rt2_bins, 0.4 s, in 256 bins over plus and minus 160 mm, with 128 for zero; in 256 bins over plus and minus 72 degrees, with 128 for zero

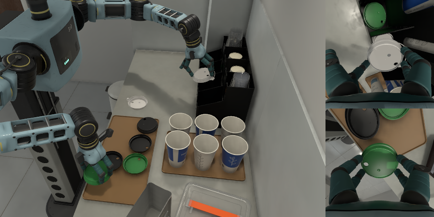R 301 -349 106, 0 0 -100, 87 -50 0, 70, tips 19 -44 131, 19 43 131, -19 43 131, -19 -43 131. L 618 172 175, 28 0 -96, 93 -25 27, 112, tips 18 52 131, 19 -92 115, -19 -31 132, -19 59 131. Base. Camera 591 -845 855, -10 74 -67, 99 13 0

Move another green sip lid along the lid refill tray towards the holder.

0 128 128 128 128 128 128 128 128 128 128 128 128 128 128 128 128 128 128 128 140 128 78 128 131 127 0 128 128 128 128 128 128 128 128 128 128 128 128 128 128 128
